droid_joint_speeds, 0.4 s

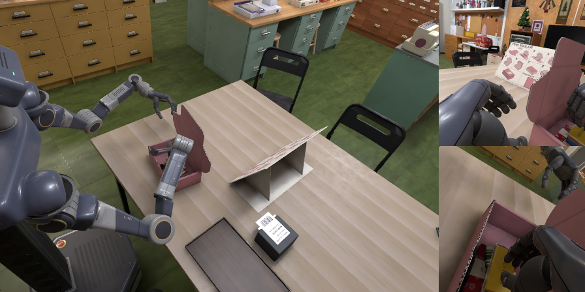R joints 18 57 -57 80 69 -79 -32, 511 15 84, 0 0 -100, 21 98 0, 13, tips 15 33 124, 21 61 125, 4 62 125, -12 63 122, -27 65 109. L joints 40 50 -20 54 90 -88 -27, 588 250 147, -10 -82 -57, -88 34 -34, 45, tips 15 -17 125, 21 -77 125, 4 -77 125, -12 -78 122, -27 -80 110. Torso joints 466. Base. Camera 197 -702 992, 43 55 -71, 85 -52 11

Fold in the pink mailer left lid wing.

[0.03, -0.03, -0.01, 0.08, -0.09, 0.01, 0.17, 0.84, -0.002, -0.018, 0.005, 0.000, 0.010, 0.003, 0.000, 0.005, 0.001, 0.000, 0.000, 0.000, 0.000, 0.000, 0.000, -0.13, 0.11, -0.08, -0.18, -0.12, 0.37, 0.64, 0.53, 0.000, 0.000, 0.000, 0.000, 0.000, 0.000, 0.000, 0.000, 0.000, 0.000, 0.000, 0.000, 0.000, 0.000, 0.000, -0.001, 0.000, 0.000, 0.000]
